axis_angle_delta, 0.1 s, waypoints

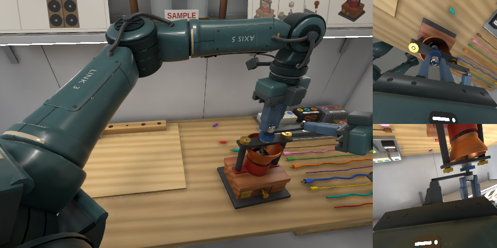R 587 -4 985, 36 86 -37, -92 39 1, 0. L 520 84 994, 0 -1 -100, 85 -53 0, 24. Base. Head 35 35. Camera 102 50 1255, 67 46 -58, 57 -82 0

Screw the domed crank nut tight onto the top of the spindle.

right position: 0.0 0.0 0.0; rotation: 0.27 0.27 -0.92 0.2; gripper: 0.0
left position: -0.1 0.0 0.0; rotation: -0.01 0.00 -1.00 37.1; gripper: 0.0
base: 0.0 0.0 0.0
head: -0.7 -0.2
